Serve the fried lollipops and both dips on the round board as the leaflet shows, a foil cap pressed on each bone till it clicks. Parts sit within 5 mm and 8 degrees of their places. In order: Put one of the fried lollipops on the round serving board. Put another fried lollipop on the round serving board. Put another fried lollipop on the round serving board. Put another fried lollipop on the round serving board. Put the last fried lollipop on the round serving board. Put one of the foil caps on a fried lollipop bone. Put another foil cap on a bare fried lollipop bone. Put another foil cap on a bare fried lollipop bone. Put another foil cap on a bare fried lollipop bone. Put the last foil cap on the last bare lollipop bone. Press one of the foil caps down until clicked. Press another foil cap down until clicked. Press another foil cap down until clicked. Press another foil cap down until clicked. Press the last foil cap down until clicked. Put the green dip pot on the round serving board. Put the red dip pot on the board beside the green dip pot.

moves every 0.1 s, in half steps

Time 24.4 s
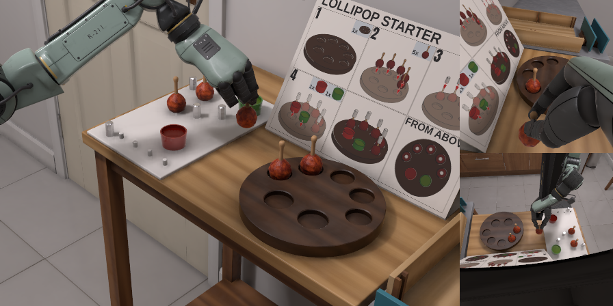C534 R516659534538589527557500418000t520545649i522567650m508552581r487549572e402646510

R578462446500512498500m500501497r500501498
R580464444500512498500
R578464444500512500500m500501498r500501498
R578464446500512500500
R578464446500512498500
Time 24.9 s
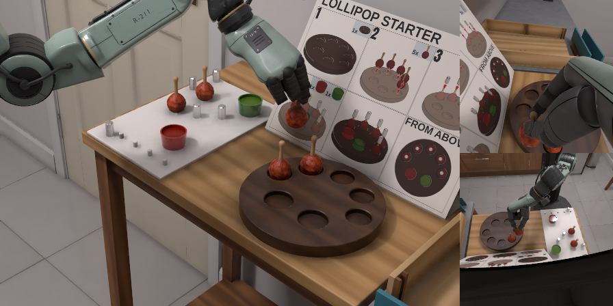C534 R539649518540589522547501412000t520545649i522567650m508553578r487550570e421633508

R578470448498512498500
R572496452498514498500
R564522456500516498500
R542556470500516498500
R518580488500514498500
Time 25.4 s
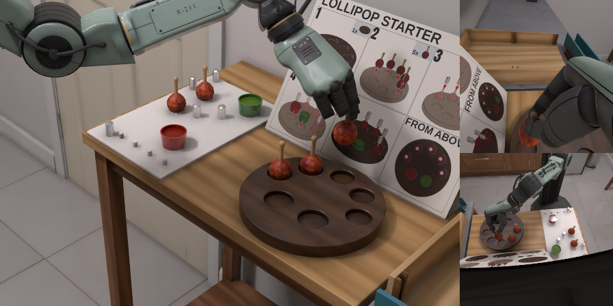C534 R557652505543589517535500406000t520545649i522567650m508553578r487550569e435619506

R504580500500510498500
R500560504500506498500
R496536502498504498500
hold
hold
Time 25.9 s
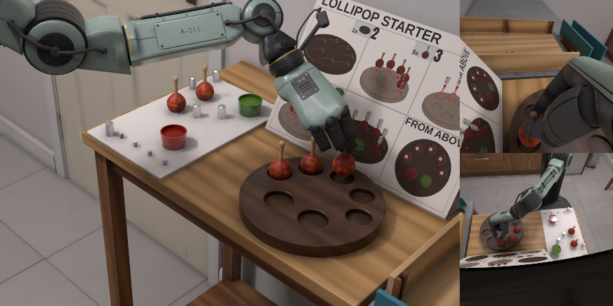C534 R557666505545588513530499404000t520545649i522567650m508553578r487550569e435619507

hold
R500500502
hold
R500502500
R500508498
